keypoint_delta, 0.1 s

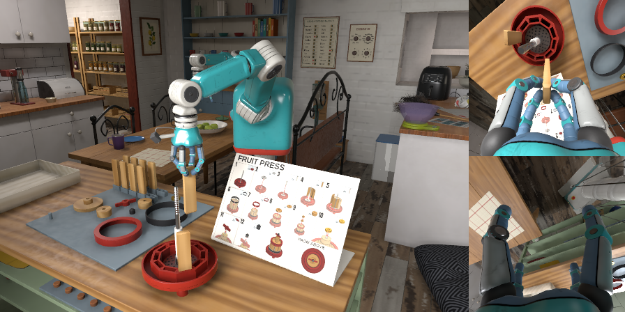R -197 314 1948, 0 100 0, -16 0 -99, 126, tips 0 -73 123, 72 0 123, 0 72 123, -72 0 123. L -128 342 908, -1 100 -1, -97 0 23, 14, tips 0 14 122, 14 0 123, 0 -14 122, -14 0 122. Base. Camera 632, 0 31 95, 100 0 0

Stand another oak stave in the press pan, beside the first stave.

R500500500 L519491450513500494486500505t500485491i478501487m500520489r520501489 B500500500
